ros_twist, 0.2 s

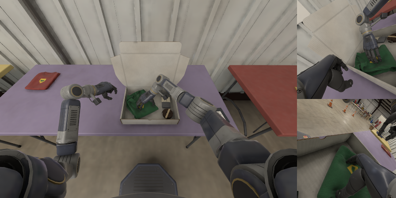R 547 15 24, -1 2 -100, -37 93 2, 95, tips 16 -9 123, 21 97 126, 4 106 125, -12 107 122, -28 104 102. L 538 224 168, 21 -15 -97, -79 55 -26, 18, tips 15 -24 125, 16 -70 125, 6 -44 74, -10 -40 66, -21 -39 60. Base. Camera 108 1 686, 61 0 -79, 0 -100 0

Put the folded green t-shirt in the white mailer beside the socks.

right_twist: {linear: {x: -0.007, y: -0.003, z: 0.000}, angular: {x: 0.00, y: -0.03, z: -0.13}}
right_gripper: {position: 0.093}
right_thumb: {thumb_x: 0.000, thumb_y: 0.000, thumb_z: 0.000}
right_index: {index_x: 0.000, index_y: 0.000, index_z: 0.000}
right_middle: {middle_x: 0.000, middle_y: 0.000, middle_z: 0.000}
right_ring: {ring_x: 0.000, ring_y: 0.000, ring_z: 0.000}
right_little: {little_x: 0.000, little_y: 0.000, little_z: 0.000}
left_twist: {linear: {x: 0.000, y: 0.000, z: 0.000}, angular: {x: 0.00, y: 0.00, z: 0.00}}
left_gripper: {position: 0.018}
left_thumb: {thumb_x: 0.000, thumb_y: 0.000, thumb_z: 0.000}
left_index: {index_x: 0.000, index_y: 0.000, index_z: 0.000}
left_middle: {middle_x: 0.000, middle_y: 0.000, middle_z: 0.000}
left_ring: {ring_x: 0.000, ring_y: 0.000, ring_z: 0.000}
left_little: {little_x: 0.000, little_y: 0.000, little_z: 0.000}
cmd_vel: {linear: {x: 0.000, y: 0.000}, angular: {z: 0.00}}
